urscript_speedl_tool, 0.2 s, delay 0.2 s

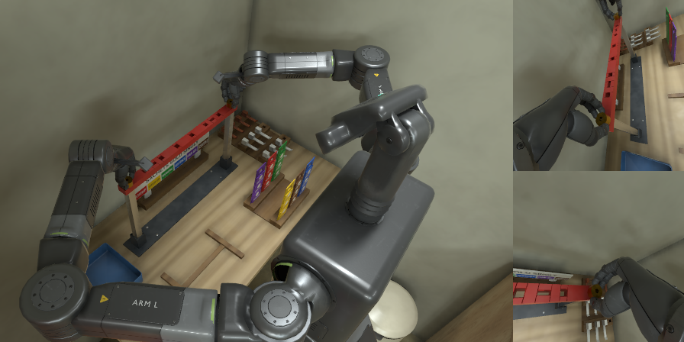R 11 814 1012, 0 100 0, -44 0 90, 20, tips 12 29 124, 24 63 125, 7 63 125, -10 41 56, -22 41 51. L -242 813 660, 0 100 0, -6 0 -100, 19, tips 19 -30 124, 24 -65 125, 6 -63 125, -10 -41 56, -22 -41 52. Base. Camera 1127, 8 74 66, 99 -11 0

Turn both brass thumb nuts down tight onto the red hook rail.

speedl(in_tool([0.000, -0.002, 0.000, -0.02, 0.00, 0.19]), a=5) # right
rq_move(242) # right
set_thumb([0.000, 0.000, 0.000]) # right
set_index([0.000, 0.000, 0.000]) # right
set_middle([0.000, 0.000, 0.000]) # right
set_ring([0.000, 0.000, 0.000]) # right
set_little([0.000, 0.000, 0.000]) # right
speedl(in_tool([0.000, 0.000, 0.000, 0.00, -0.01, 0.18]), a=5) # left
rq_move(246) # left
set_thumb([0.000, 0.000, 0.000]) # left
set_index([0.000, 0.000, 0.000]) # left
set_middle([0.000, 0.000, 0.000]) # left
set_ring([0.000, 0.000, 0.000]) # left
set_little([0.000, 0.000, 0.000]) # left
set_base([0.000, 0.000, 0.00])
